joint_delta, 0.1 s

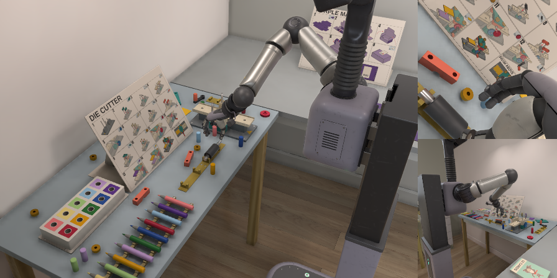R joints 117 36 46 124 -130 -57 103, 468 -60 90, 0 0 -100, 100 1 0, 39, tips 13 13 105, 20 65 106, 5 65 105, -8 34 56. Torso joints 763. Base. Camera -120 1081 1007, 38 -71 -59, -88 -47 0

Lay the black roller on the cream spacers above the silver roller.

R456475496474460503531501t500500500i500500500m500500500r499500500 B500500500
